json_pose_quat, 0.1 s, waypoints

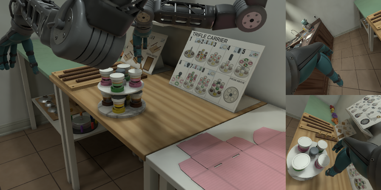R 466 -266 235, 0 0 -100, 57 -82 0, 76, tips 15 1 125, 23 92 125, 6 92 126, -10 40 66. L 632 148 282, 0 0 -100, -100 0 0, 96, tips 15 12 123, 21 -106 124, 4 -106 125, -13 -107 122. Base. Camera -106 683 551, 46 -79 -40, -87 -50 -1
{"right": {"position": [0.466, -0.266, 0.235], "rotation": [0.001, 0.954, 0.301, 0.002], "gripper": 0.076, "thumb": [0.015, 0.001, 0.125], "index": [0.023, 0.092, 0.125], "middle": [0.006, 0.092, 0.126], "ring": [-0.010, 0.040, 0.066]}, "left": {"position": [0.632, 0.148, 0.282], "rotation": [0.000, 0.707, -0.707, 0.000], "gripper": 0.096, "thumb": [0.015, 0.012, 0.123], "index": [0.021, -0.106, 0.124], "middle": [0.004, -0.106, 0.125], "ring": [-0.013, -0.107, 0.122]}, "base": [0.000, 0.000, 0.000]}

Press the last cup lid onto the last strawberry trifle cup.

{"right": {"position": [0.432, -0.265, 0.268], "rotation": [-0.001, 0.956, 0.293, 0.000], "index": [0.024, 0.093, 0.125]}}
